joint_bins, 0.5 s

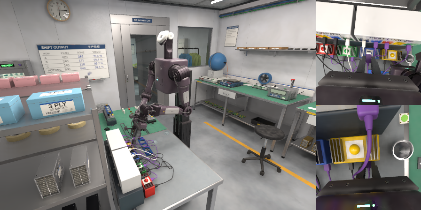R joints 21 -3 -60 65 -11 -70 69, 438 99 35, 26 0 -97, 1 -100 0, 16. L joints -14 -2 6 122 -1 -83 -5, 456 258 205, 41 3 -91, 1 -100 -2, 16. Torso joints 922. Base. Camera 698 1132 790, -40 -84 -36, -90 44 -2

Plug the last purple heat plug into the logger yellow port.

128 127 128 127 129 129 128 69 128 128 128 128 128 128 128 0 128 127 128 128
